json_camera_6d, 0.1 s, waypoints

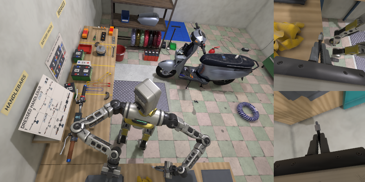R -178 578 835, -24 97 2, 97 24 -1, 8. L 166 627 1111, -77 21 60, 20 -81 56, 8. Base. Camera 1353, 12 -54 -83
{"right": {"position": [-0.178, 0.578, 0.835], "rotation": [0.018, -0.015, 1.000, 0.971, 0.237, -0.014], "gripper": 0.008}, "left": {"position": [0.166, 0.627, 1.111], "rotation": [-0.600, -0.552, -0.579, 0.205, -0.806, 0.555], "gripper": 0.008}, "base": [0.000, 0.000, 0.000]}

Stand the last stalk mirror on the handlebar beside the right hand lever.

{"right": {"position": [-0.179, 0.578, 0.835], "rotation": [0.017, -0.010, 1.000, 0.972, 0.237, -0.014], "gripper": 0.000}, "left": {"position": [0.166, 0.627, 1.111], "rotation": [-0.605, -0.552, -0.574, 0.205, -0.805, 0.557], "gripper": 0.000}, "base": [0.000, 0.000, -0.187]}
